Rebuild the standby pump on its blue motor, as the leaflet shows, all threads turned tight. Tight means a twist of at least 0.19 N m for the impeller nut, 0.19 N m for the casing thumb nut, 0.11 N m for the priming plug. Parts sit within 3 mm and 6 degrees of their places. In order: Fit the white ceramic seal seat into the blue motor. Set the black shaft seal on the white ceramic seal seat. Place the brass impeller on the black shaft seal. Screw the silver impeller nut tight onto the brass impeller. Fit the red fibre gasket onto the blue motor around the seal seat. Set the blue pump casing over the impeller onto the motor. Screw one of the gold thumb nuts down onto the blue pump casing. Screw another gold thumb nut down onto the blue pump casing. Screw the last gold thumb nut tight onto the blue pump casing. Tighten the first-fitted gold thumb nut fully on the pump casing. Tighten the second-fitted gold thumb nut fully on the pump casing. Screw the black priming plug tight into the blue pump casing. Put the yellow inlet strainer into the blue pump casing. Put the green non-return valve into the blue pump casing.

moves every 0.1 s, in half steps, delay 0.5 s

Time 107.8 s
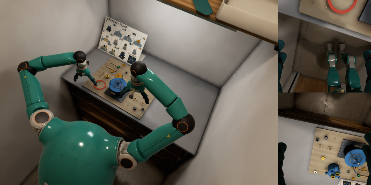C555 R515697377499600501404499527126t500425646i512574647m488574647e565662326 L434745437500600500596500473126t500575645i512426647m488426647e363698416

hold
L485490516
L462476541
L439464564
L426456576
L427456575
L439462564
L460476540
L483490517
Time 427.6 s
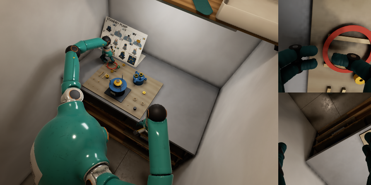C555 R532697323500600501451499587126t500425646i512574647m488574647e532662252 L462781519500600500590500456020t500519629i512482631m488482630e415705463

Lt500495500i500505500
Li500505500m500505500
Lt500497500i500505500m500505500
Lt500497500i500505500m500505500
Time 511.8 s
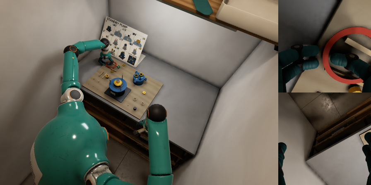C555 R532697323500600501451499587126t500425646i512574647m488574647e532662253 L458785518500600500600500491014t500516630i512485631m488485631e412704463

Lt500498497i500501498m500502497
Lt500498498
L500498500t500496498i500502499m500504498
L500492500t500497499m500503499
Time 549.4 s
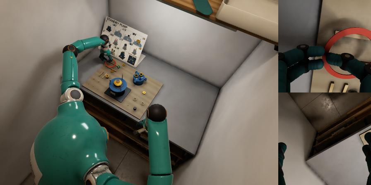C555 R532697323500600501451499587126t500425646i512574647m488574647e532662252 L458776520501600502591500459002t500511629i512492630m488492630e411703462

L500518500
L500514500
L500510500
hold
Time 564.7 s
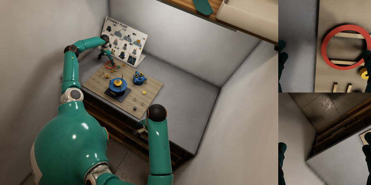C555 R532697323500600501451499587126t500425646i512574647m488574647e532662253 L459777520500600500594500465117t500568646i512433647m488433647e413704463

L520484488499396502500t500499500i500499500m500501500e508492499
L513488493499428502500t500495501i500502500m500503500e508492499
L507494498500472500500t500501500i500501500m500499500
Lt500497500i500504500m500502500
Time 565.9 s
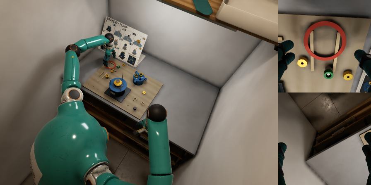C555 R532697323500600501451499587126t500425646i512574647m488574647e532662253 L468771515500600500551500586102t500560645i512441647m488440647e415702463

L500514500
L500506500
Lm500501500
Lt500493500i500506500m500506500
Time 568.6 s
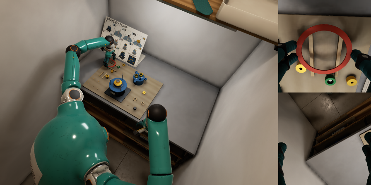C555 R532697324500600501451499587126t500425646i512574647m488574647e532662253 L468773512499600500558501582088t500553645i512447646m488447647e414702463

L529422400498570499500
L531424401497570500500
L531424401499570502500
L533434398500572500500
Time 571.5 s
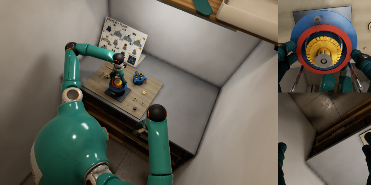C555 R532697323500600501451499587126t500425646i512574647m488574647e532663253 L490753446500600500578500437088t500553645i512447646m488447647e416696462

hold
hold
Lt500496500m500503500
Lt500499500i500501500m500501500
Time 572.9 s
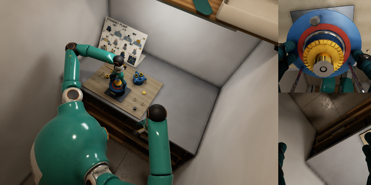C555 R532697323500600501451499587126t500425646i512574647m488574647e532663253 L490757446500600501578500437095t500556645i512444646m488444646e416697462

L498468499i500500499m500501500
L500446500t500501500i500502500m500502500
L500432500
L500432500
L500444500m500501500
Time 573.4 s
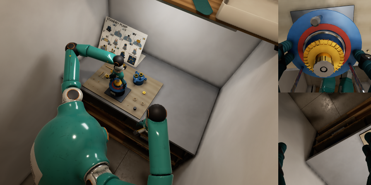C555 R532697323500600501451499587126t500425646i512574647m488574647e532663253 L490756446500600500578500437101t500558645i512440646m488439646e416697462

L500466500
hold
hold
hold
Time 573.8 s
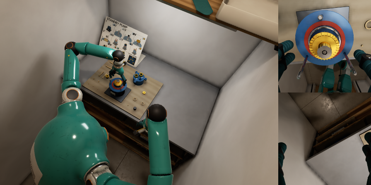C555 R532697323500600501451499587126t500425646i512574647m488574647e532663253 L490743446501600500578500437101t500559645i512441646m488441646e416695461

L525496520500484500500t500504500i500497500m500497500e522496502
L553490540500466500500
L574484555500454500500i500497500
L583486559500446500500
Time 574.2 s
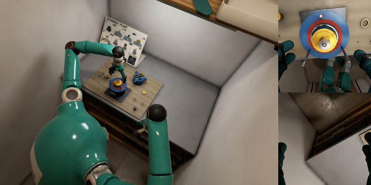C555 R532697323500600501451499587126t500425646i512574647m488574647e532663253 L490739446500600500578500437100t500559645i512441646m488441646e417694461

L585496563501444498500
L584514562501446498500
L573544556503452500500
L564570549503458500500e559522494
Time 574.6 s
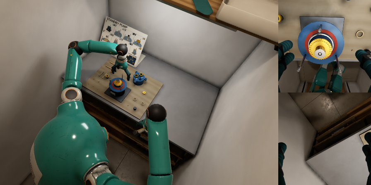C555 R532697323500600501451499587126t500425646i512574647m488574647e532662252 L499737453500600500589500455106t500563645i512439646m488439646e426694462

L557582544501462498500
L556582542501464498500
L548572536501470498500
L537556527501478498500
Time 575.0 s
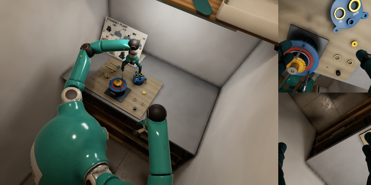C555 R532697323500600501451499587126t500425646i512574647m488574647e531662252 L516740466500600500600500492107t500563645i512438646m488439646e443698461

L519530515501488498500
hold
L500500500
hold
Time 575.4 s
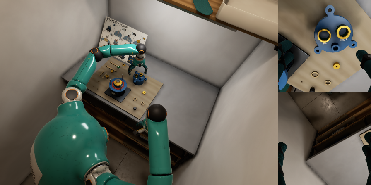C555 R532697323500600501451499587126t500425646i512574647m488574647e532662253 L528757475499600499598501518107t500563645i512438646m488439646e455704459

L502504501
L502524501500498500500
L503544500
L503550500
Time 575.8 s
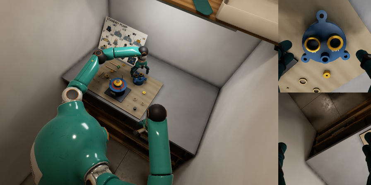C555 R532697323500600501451499587126t500425646i512574647m488574647e532662253 L530761476500600500597500524107t500563645i512438646m488439646e457706459

L502544501
L500536500
L500530500
L500516500
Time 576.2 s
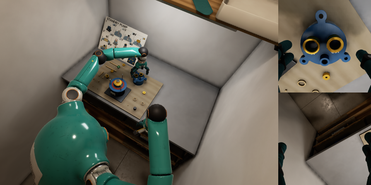C555 R532697323500600501451499587126t500425646i512574647m488574647e532662253 L530766476500600500597500524107t500563645i512438646m488439646e457708459

L500506500
hold
Lt500489500i500509500m500509500
Lt500486500i500512500m500513500
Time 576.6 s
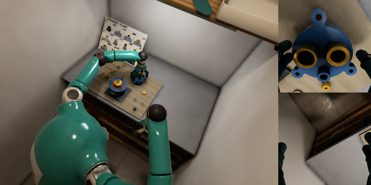C555 R532697323500600501451499587126t500425646i512574647m488574647e532662253 L530774477500600500597500524107t500563645i512438646m488439646e457712459

Li500512500m500513500
Li500500501m500501500
Lt500502501i500504501m500505501
Lt500489501i500515500m500515500
Lt500476499i500525499m500525499
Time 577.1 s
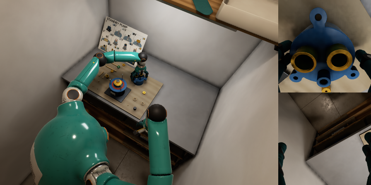C555 R532697323500600501451499587126t500425646i512574647m488574647e532662253 L530775477500600500597500524093t500555645i512444646m488445646e457712459

L500500500t500470498i500525499m500525499
L500496500t500467496i500527498m500527498
L500488500t500466495
L500476500
L500460500i500526497m500527497
L498464499
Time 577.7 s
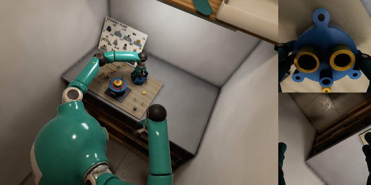C555 R532697323500600501451499587126t500425646i512574647m488574647e532662253 L530775477500600500597500524086t500553646i512450647m488450647e457712459

L500476500t500468496i500527497
hold
hold
hold
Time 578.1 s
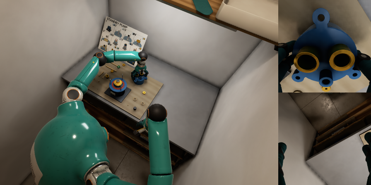C555 R532697324500600501451499587126t500425646i512574647m488574647e532662253 L530771477500600500597500524085t500552646i512450647m488450647e457710459

L483468486500510500500
L467434474500520500500
L455406466501528498500
L446394462500532500500
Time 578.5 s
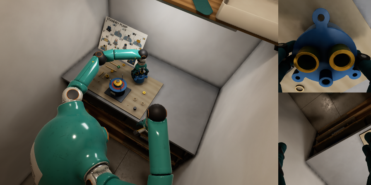C555 R532697324500600501451499587126t500425646i512574647m488574647e532662253 L530768477500600500597500524085t500552646i512450647m488450647e457709459

L443390459499534502500e450450501
L444390458499536502500e453450498
L441396455499538502500
L434408452500542500500
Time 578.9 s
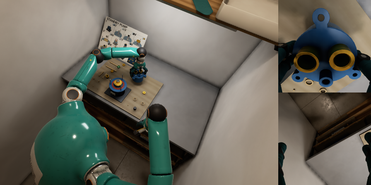C555 R532697324500600501451499587126t500425646i512574647m488574647e532662253 L525757472501600500599499512085t500552646i512450647m488450647e450704461

L418448439499550502500
L407486430499558502500
L409510435499556502500
L427514447499546502500
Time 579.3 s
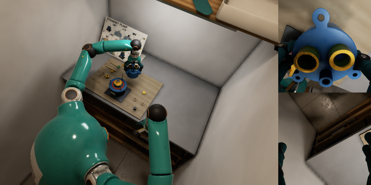C555 R532697323500600501451499587126t500425646i512574647m488574647e532662253 L513734463501600500599499486085t500552646i512450647m488450647e440694461

L458510469499528502500
hold
L500498497
hold
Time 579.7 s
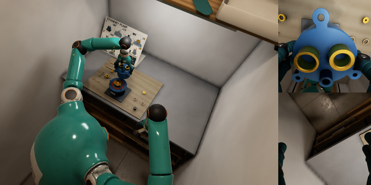C555 R532697323500600501451499587126t500425646i512574647m488574647e532662253 L497728452501600500588500453085t500552646i512450647m488450647e428692461

L500500500
L502512501
L503528500
L501538498503500500500
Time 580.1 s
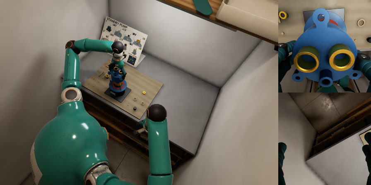C555 R532697323500600501451499587126t500425646i512574647m488574647e532662253 L489730446500600500579500439085t500552646i512450647m488450647e418692461

L500542500
L500542500500500500500
L500538500
L500520500
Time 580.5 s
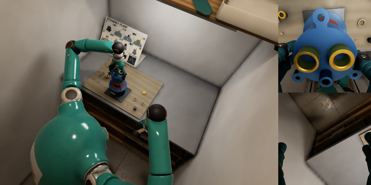C555 R532697323500600501451499587126t500425646i512574647m488574647e532662253 L490733446500600500579500439085t500552646i512450647m488450647e418693461

hold
hold
hold
hold
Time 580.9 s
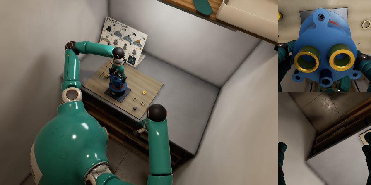C555 R532697323500600501451499587126t500425646i512574647m488574647e532662253 L490743446500600501579500439085t500552646i512450647m488450647e417695461

L501504498
L501510498
L500514500
L500512500
L500506500
hold
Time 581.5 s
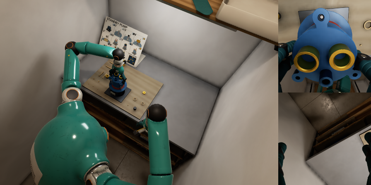C555 R532697323500600501451499587126t500425646i512574647m488574647e532662253 L490743446500600501579500439085t500552646i512450647m488450647e417695461

hold
L498502499
L498508499
L500512500
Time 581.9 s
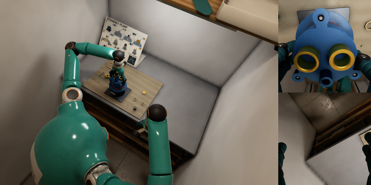C555 R532697323500600501451499587126t500425646i512574647m488574647e532662253 L490747446500600501579500439085t500552646i512450647m488450647e416696461

L500510500
hold
L500500500
hold
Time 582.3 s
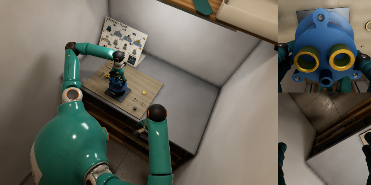C555 R532697323500600501451499587126t500425646i512574647m488574647e532662253 L490748446500600501579500439085t500552646i512450647m488450647e416696461

hold
L500502500t500483500i500514500m500514500
Lt500499500i500500501m500500501
Lt500501500i500499500m500499500
Lt500503500i500498500m500498500
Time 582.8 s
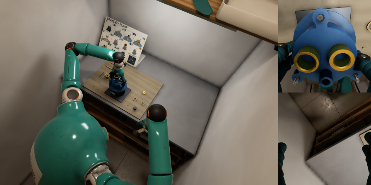C555 R532697323500600501451499587126t500425646i512574647m488574647e532662253 L490750446500600501579500439086t500553646i512449647m488449647e416696462

Lt500503500i500497500m500497500
Lt500508500i500492500m500492500
Lt500506500
Lt500504500i500496500m500496500
L500500500
hold
L500490500t500499500
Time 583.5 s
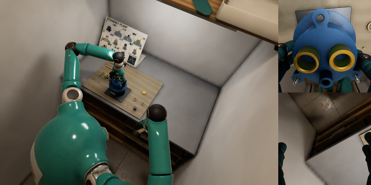C555 R532697323500600501451499587126t500425646i512574647m488574647e532662253 L490750446500600501579500439093t500556646i512446647m488446647e416696462

L500470500
L500448500e501482496
L498436499e504480495
L500444500
L500474500
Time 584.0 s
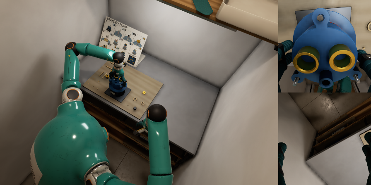C555 R532697323500600501451499587126t500425646i512574647m488574647e532662253 L490750446500600501579500439104t500561646i512440647m488441647e416696462

L500494500500500500500
hold
hold
L503484531500470500500t500492500i500507500m500507500
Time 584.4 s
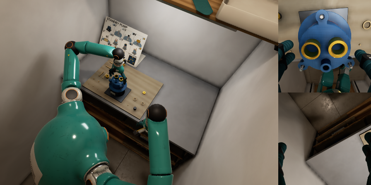C555 R532697323500600501451499587126t500425646i512574647m488574647e532662253 L490738446500600501579500439103t500560646i512440647m488441647e417693461

L507472565500438500500t500488500i500511500m500511500
L510494590498412499500i500511500m500511500
L511526604500398500500t500493500i500511500m500511500
L510552608500394500500t500496500i500511500m500511500
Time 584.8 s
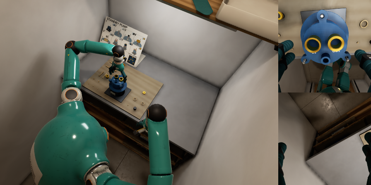C555 R532697323500600501451499587126t500425646i512574647m488574647e532662253 L490737446500600501579500439103t500560646i512440647m488441647e417693461

L512564607501394498500t500496500i500511500m500511500
L512568607501394498500t500494500i500511500m500511500
L510568608500394500500t500492500i500512500m500512500e531516507
L512570610500394500500t500492500i500512500m500512500
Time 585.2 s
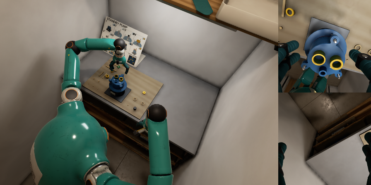C555 R532697323500600501451499587126t500425646i512574647m488574647e532662253 L491736464500600500600500494080t500549646i512452647m488452647e418694461

L513568608501394498500t500489500i500506500m500506500
L514570607502396501500t500488500i500506500m500506500
L513566605502398501500t500495500i500502500m500502500
L511556588503414500500t500493498i500509498m500509498
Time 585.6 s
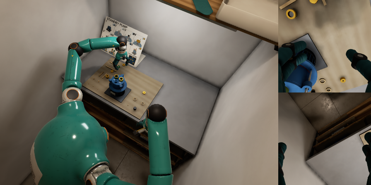C555 R532697323500600501451499587126t500425646i512574647m488574647e532662252 L493750487500600499575500566060t500543646i512465647m488465647e423698463

L507544567503434500500t500496500i500501500m500501500
L504524537501464498500t500492499i500505499m500505499
L503508513501488498500t500486497i500508498m500508498
Lt500500501i500498500m500498500
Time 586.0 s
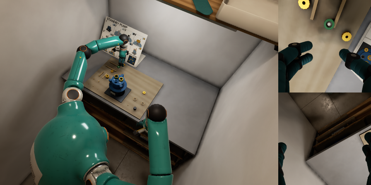C555 R532697323500600501451499587126t500425646i512574647m488574647e532662252 L496764509500600499507501600041t500531646i512473647m488473647e437705464

Lt500504501
hold
hold
L501526498
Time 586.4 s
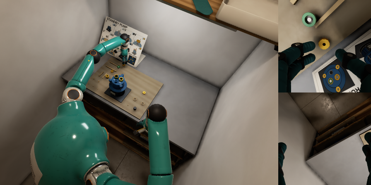C555 R532697323500600501451499587126t500425646i512574647m488574647e532662252 L496770519500600499476501597027t500523644i512479646m488479646e446710463

L500548500
L500552500
L500538500
L500520500
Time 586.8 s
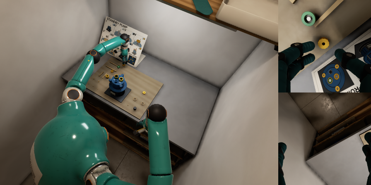C555 R532697323500600501451499587126t500425646i512574647m488574647e532662252 L496770519500600500476500597034t500526645i512475646m488475646e446710463

hold
hold
Lt500496500i500504500m500504500
Lt500495500
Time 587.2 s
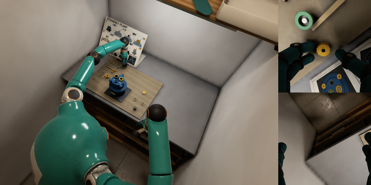C555 R532697323500600501451499587126t500425646i512574647m488574647e532662253 L496780518500600500476500597034t500527645i512475646m488475646e446714463

Li500505500m500504500
Lt500495500i500505500m500504500
Lt500495500i500505500m500504500
Lt500495500i500505500m500504500
Lt500495500i500505500m500504500
Lt500498500i500505500m500504500
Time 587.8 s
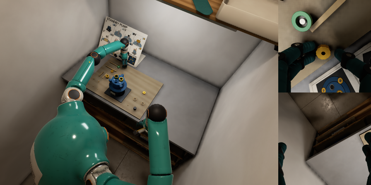C555 R532697323500600501451499587126t500425646i512574647m488574647e532662252 L496781518500600500476500597028t500523645i512478646m488478646e446715463

Li500501500m500501500
Lt500494497i500504498m500503498
Lt500489496i500507497m500507498
Lt500487495i500510496m500509497
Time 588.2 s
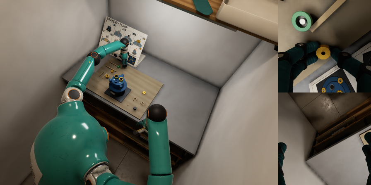C555 R532697323500600501451499587126t500425646i512574647m488574647e532662252 L496781518500600500476500597018t500518645i512483647m488482646e446715463

hold
L500492500i500511496m500509497
L500482500
L498470499
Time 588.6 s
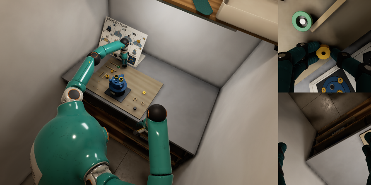C555 R532697323500600501451499587126t500425646i512574647m488574647e532662252 L496781518500600500476500597016t500517645i512484647m488483646e446715463

L498466499
L500476500
hold
L501500498
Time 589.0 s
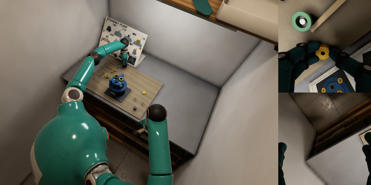C555 R532697323500600501451499587126t500425646i512574647m488574647e532662252 L496780518500600500476500597014t500515645i512484646m488484646e446714463

hold
L501496496500498500500
L500478472500488500500
L500458443500474500500
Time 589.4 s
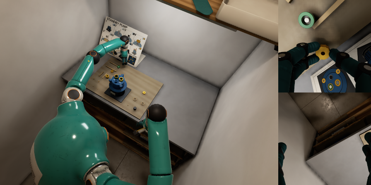C555 R532697323500600501451499587126t500425646i512574647m488574647e532662252 L496774518500600500476500597014t500515645i512484646m488484646e446712463

L496440419500464500500
L496430402499458502500
L497426398497454500500
L499426396497454500500
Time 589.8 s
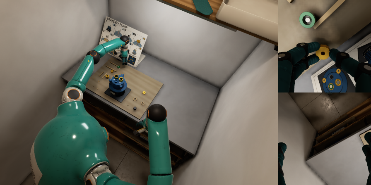C555 R532697323500600501451499587126t500425646i512574647m488574647e532662252 L496774517500600500475500597014t500515645i512484646m488484646e443710463

L499426396497454500500
L499424396497454500500e476468491
L497426398499452502500e486470492
L499430399499454502500e493474492
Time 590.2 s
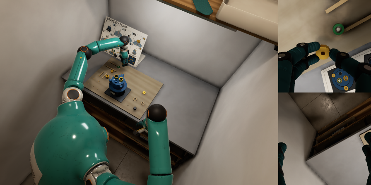C555 R532697323500600501451499587126t500425646i512574647m488574647e532662252 L496760499500600501450499586014t500515645i512484646m488484646e428701464

L499456409497458500500
L500486423497464500500
L501500454497480500500
hold
